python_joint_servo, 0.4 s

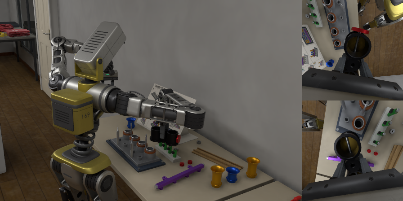R joints 75 76 -77 138 -92 91 -39, 292 -262 206, -1 1 -100, 98 18 -1, 37. L joints 135 43 -111 127 -57 81 -58, 310 139 343, 0 -1 -100, -73 68 -1, 37. Torso joints 473. Base. Camera -1026 -1138 931, 76 56 -33, 60 -80 2
right.servo_j([1.308, 1.332, -1.339, 2.409, -1.614, 1.594, -0.682])
right.gripper.move(0.037)
left.servo_j([2.364, 0.755, -1.946, 2.210, -1.001, 1.410, -1.016])
left.gripper.move(0.037)
torso.move(0.473)
base.move(0.000, 0.000, 0.000)

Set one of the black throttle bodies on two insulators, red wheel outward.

right.servo_j([1.407, 0.934, -1.355, 2.304, -1.581, 1.693, -0.045])
right.gripper.move(0.000)
left.servo_j([2.365, 0.757, -1.944, 2.210, -0.999, 1.412, -1.017])
left.gripper.move(0.001)
